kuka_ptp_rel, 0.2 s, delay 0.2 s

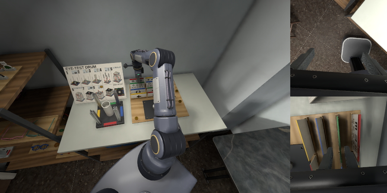R joints 26 48 3 60 -23 66 -71, 561 -457 969, 0 0 -100, 83 -56 0, 26. L joints 5 9 -1 90 -20 79 -2, 423 331 1174, 0 0 -100, 0 -100 0, 110. Torso joints 594. Base. Head -42 52. Camera 29 -51 1601, 45 -41 -79, -67 -74 0

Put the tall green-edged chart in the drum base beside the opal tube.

R: PTP_REL {A1 0.32, A2 1.20, A3 -0.15, A4 0.24, A5 -0.14, A6 -1.48, A7 0.13}
